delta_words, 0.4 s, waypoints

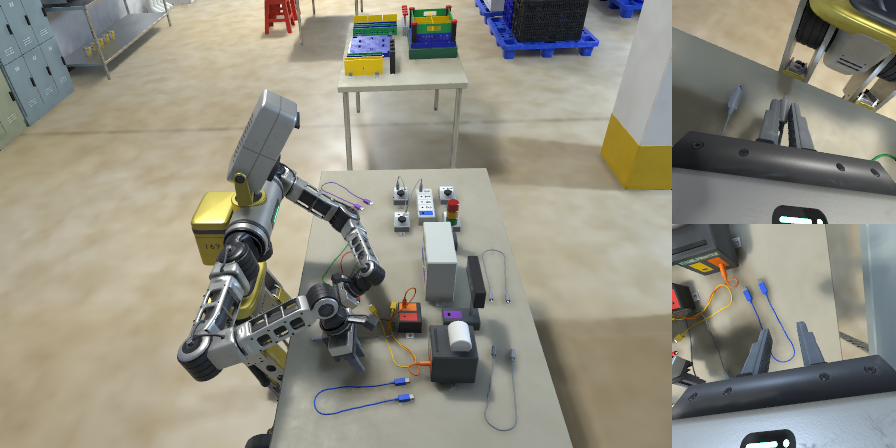R -11 970 749, 33 94 -3, -7 0 -100, 34. L -123 1157 1088, -78 61 -10, -13 0 99, 13. Base. Camera 1208, -4 60 80, 100 7 0

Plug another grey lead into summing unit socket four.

R right 0 L right 53 up 46 away 141 tipaway 4 tipright 13 close 13 B500500500
